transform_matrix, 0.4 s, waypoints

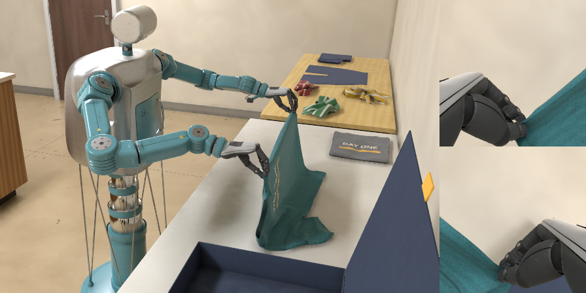R 649 -307 277, 63 1 -78, 78 1 63, 0, tips 16 36 126, 22 50 126, 8 50 127. L 641 322 276, 63 1 -77, -77 -1 -63, 0, tips 15 -35 125, 22 -48 125, 2 -48 125. Base. Camera 886 -1567 890, -26 88 -39, 96 29 1
right matrix: -0.012 0.776 0.631 0.649 1.000 0.010 0.007 -0.307 -0.001 0.631 -0.776 0.277; gripper: 0.000; thumb: 0.016 0.036 0.126; index: 0.022 0.050 0.126; middle: 0.008 0.050 0.127
left matrix: 0.014 -0.774 0.633 0.641 -1.000 -0.011 0.009 0.322 0.000 -0.633 -0.774 0.276; gripper: 0.000; thumb: 0.015 -0.035 0.125; index: 0.022 -0.048 0.125; middle: 0.002 -0.048 0.125
base: 0.000 0.000 0.000

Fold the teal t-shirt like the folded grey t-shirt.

right matrix: -0.012 0.788 0.616 0.639 1.000 0.010 0.006 -0.308 -0.001 0.616 -0.788 0.268; thumb: 0.019 0.071 0.110; index: 0.018 0.030 0.116; middle: 0.005 0.037 0.120
left matrix: 0.014 -0.785 0.620 0.632 -1.000 -0.012 0.007 0.322 0.001 -0.620 -0.785 0.268; thumb: 0.018 -0.066 0.111; index: 0.018 -0.028 0.115; middle: 0.005 -0.040 0.120
